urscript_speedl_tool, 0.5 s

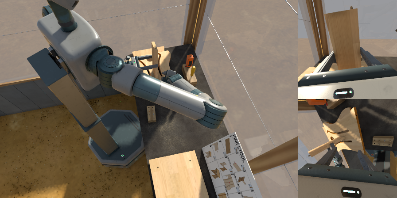R 37 1088 733, -26 79 56, -29 49 -82, 88. L -11 1157 960, 98 4 22, 22 -15 -96, 100. Base. Camera 2099, -4 88 48, 100 5 0

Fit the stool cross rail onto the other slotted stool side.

speedl(in_tool([0.082, 0.121, 0.092, 0.18, 0.13, 0.07]), a=5) # right
rq_move(124) # right
speedl(in_tool([0.145, -0.004, 0.002, 0.00, -0.01, -0.80]), a=5) # left
rq_move(76) # left
set_base([0.000, 0.000, 0.000])
